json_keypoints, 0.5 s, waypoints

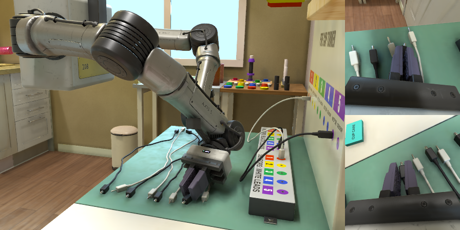R 498 -369 25, -30 -84 -45, -94 34 -1, 12. L 492 122 25, 32 84 -44, 94 -35 0, 5. Base. Camera 628 -980 323, -26 94 -22, 96 27 1
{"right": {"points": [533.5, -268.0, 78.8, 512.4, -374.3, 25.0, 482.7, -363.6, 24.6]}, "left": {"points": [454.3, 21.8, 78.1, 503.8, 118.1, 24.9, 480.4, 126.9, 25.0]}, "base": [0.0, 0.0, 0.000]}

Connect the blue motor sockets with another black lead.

{"right": {"points": [531.7, -267.0, 74.8, 504.8, -371.2, 20.7, 485.6, -364.3, 20.8]}, "left": {"points": [470.4, 21.0, 83.4, 507.7, 121.9, 29.1, 488.1, 127.0, 29.0]}}
